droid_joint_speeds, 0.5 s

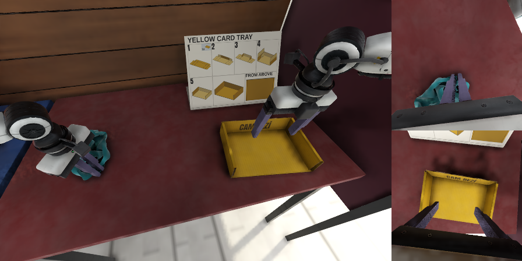R joints 116 51 -118 110 -84 72 -130, 471 -243 124, 15 2 -99, 9 -100 0, 110. L joints 90 72 -106 119 78 -72 -52, 396 324 15, 10 -1 -99, -98 20 -10, 9. Torso joints 330. Base. Head 0 49. Camera 148 -1 496, 66 0 -75, 0 -100 0

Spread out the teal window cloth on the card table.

[0.00, 0.01, 0.00, 0.01, 0.00, 0.00, 0.00, 0.14, 0.07, 0.03, 0.06, 0.05, 0.07, -0.11, 0.00, 0.95, 0.000, 0.000, 0.000, 0.000, 0.00, 0.00]
